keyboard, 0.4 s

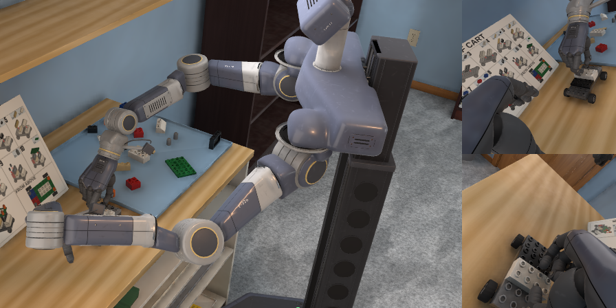R -228 1039 1322, -1 100 -3, -39 -3 -92, 14, tips 17 26 107, 17 67 108, 6 44 73, -10 41 64, -21 39 58. L -268 928 1067, 13 94 33, 45 24 -86, 96, tips 15 12 123, 21 -106 124, 4 -106 125, -13 -107 122, -28 -104 102. Base. Camera 1098, 6 53 84, 99 -11 0

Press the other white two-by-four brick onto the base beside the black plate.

R> d12 r3 w70 e2 x1 index -1 0 -1 ring 0 -1 2 little 0 0 1
